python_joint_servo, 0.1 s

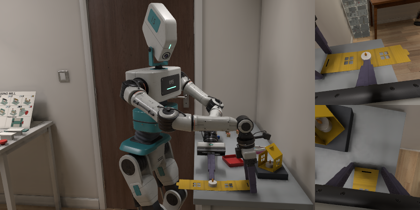R joints 72 24 -72 53 -109 80 3, 637 -215 839, 13 6 -99, 41 -91 0, 92. L joints 59 1 -88 77 -135 35 19, 479 -247 838, 31 -72 -62, -92 -40 0, 0. Torso joints 371. Base. Camera 857 -1247 1416, -53 82 -23, 84 54 -4
right.servo_j([1.258, 0.417, -1.265, 0.924, -1.909, 1.395, 0.046])
right.gripper.move(0.092)
left.servo_j([1.026, 0.010, -1.528, 1.342, -2.362, 0.611, 0.325])
left.gripper.move(0.000)
torso.move(0.371)
base.move(0.000, 0.000, 0.000)

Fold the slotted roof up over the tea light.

right.servo_j([1.257, 0.409, -1.265, 0.910, -1.908, 1.391, 0.038])
right.gripper.move(0.077)
left.servo_j([1.025, 0.003, -1.538, 1.322, -2.350, 0.617, 0.317])
